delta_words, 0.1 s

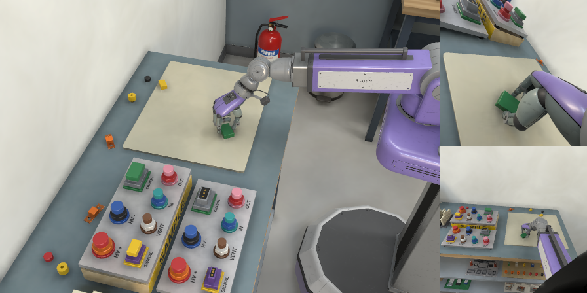R 28 1060 1093, 0 100 0, -94 0 -35, 17, tips 15 22 122, 15 71 123, 6 37 87, -8 32 78, -18 32 70. Base. Camera 1086, 1 72 69, 100 -1 0

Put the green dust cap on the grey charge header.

R right 0 close 17t501512497i502485497m500498496r500499496l502499496 B500500500
